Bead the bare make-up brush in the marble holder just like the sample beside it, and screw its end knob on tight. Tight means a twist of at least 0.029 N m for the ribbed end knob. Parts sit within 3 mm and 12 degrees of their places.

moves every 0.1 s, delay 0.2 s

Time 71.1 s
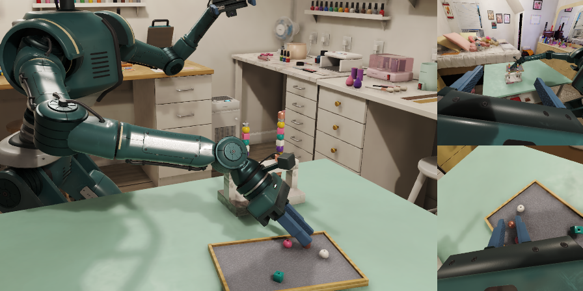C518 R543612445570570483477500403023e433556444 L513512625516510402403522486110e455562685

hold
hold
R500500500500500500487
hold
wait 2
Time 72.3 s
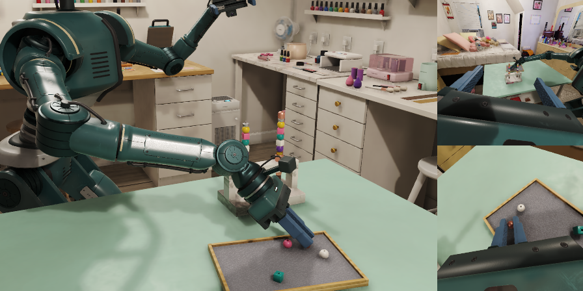C518 R544613445570570483477500403014e433556444 L513512625516510402403522486110e455562685

R489466511500496500500e489484491
R482467520500493500500e483482489
R477470525500491501500
R474471528500490501500
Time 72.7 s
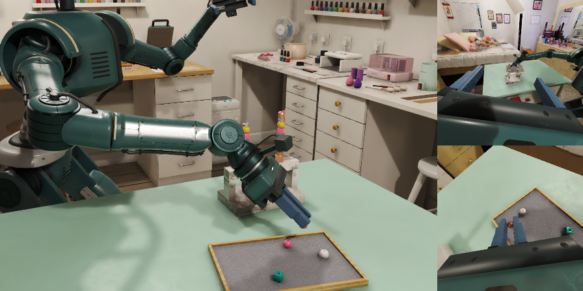C518 R541602447570569485480500402014e430551441 L513512625516510402403522486110e455562685

R473470530500490500500
R473469531501489500500
R474470533501489500500
R475471535500488500500
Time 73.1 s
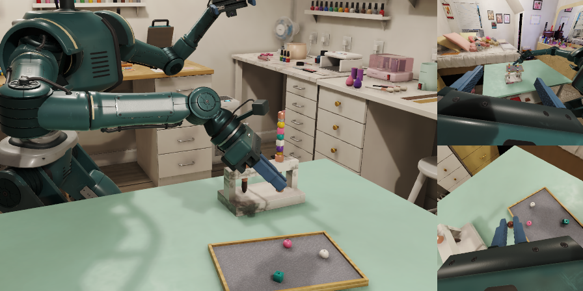C518 R530588459572569495494499400014e420545437 L513512625516510402403522486110e455562685

R477471537500487500500
R480472539500487501500
R483474538500487501500
R486477537500487500500
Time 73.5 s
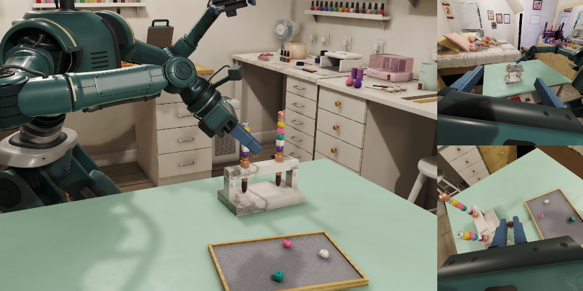C518 R519575474572569508511500401014e414541435 L513512625516510402403522486110e455562685

R490482531500489500500
R494488521501493500500
R497494511
R499498504500499500500
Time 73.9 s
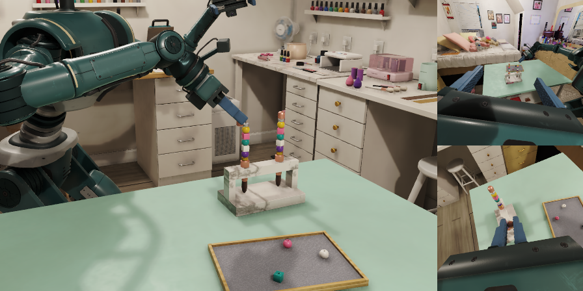C518 R513565489569570520529499404014e415540435 L513512625516510402403522486110e455562685

hold
hold
hold
hold
